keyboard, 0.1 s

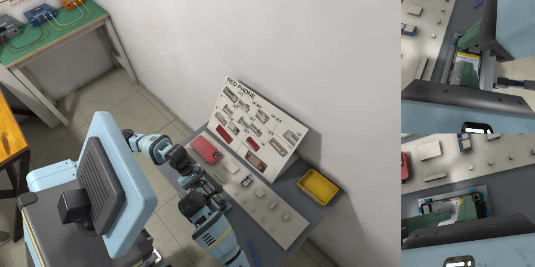R -41 987 321, 39 86 32, 66 -1 -75, 0. L -94 989 353, 48 69 -54, -76 1 -66, 0. Base. Camera 1025, -9 83 55, 99 11 0

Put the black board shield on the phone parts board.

R> f2
